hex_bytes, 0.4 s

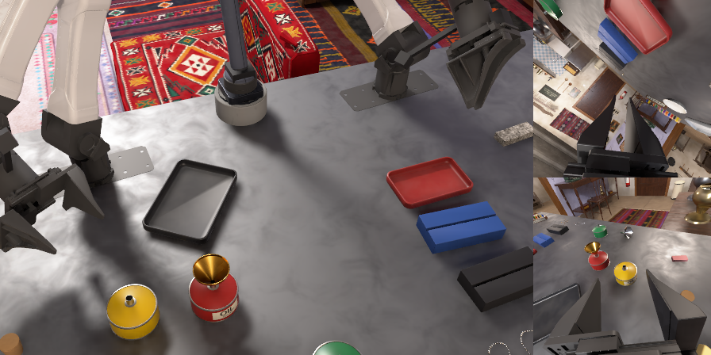R -251 590 477, 71 41 -57, -61 -5 -79, 75. L 330 576 727, 22 50 -84, 74 47 48, 20. Camera 1519, 0 72 70, 100 0 0

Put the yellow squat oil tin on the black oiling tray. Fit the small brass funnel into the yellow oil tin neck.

85570185287579B24900080752E9D1984A5F7CFBA0
